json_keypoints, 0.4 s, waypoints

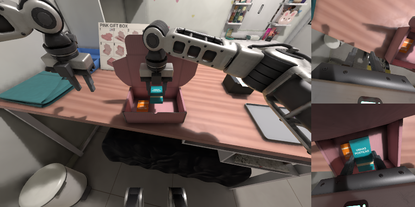R 462 -4 103, 8 -1 -100, -1 -100 1, 51. L 431 260 152, 8 8 -99, 0 -100 -9, 40. Base. Head 0 46. Camera 121 1 385, 70 0 -72, 0 -100 0
{"right": {"points": [452.5, -2.7, 223.0, 462.8, 31.5, 103.2, 461.9, -39.1, 103.7]}, "left": {"points": [420.7, 250.0, 270.8, 430.8, 230.4, 149.1, 431.0, 290.0, 154.2]}, "base": [0.0, 0.0, 0.000], "head": [-0.001, 0.800]}

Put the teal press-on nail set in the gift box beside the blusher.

{"right": {"points": [452.3, -3.9, 205.0, 463.0, 29.8, 85.4, 462.3, -38.4, 85.6]}, "left": {"points": [420.3, 249.8, 271.3, 430.4, 230.1, 149.6, 430.6, 289.8, 154.7]}, "base": [0.1, 0.0, 0.000]}
